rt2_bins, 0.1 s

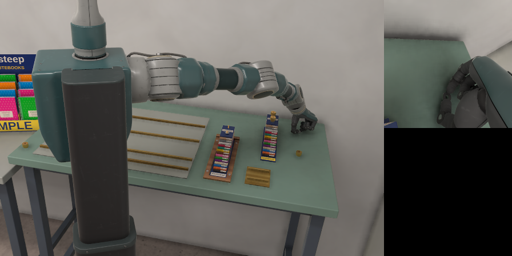R 396 -804 -7, 0 0 -100, 31 -95 -1, 4, tips 18 33 107, 19 59 108, 6 44 67, -10 40 60, -21 40 54. Base. Camera -854 7 768, 84 -24 -48, -25 -97 4

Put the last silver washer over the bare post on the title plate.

0 128 128 131 128 128 128 255 128 128 128 128 128 128 128 128 127 128 128 128 128 128 128 128 128 128
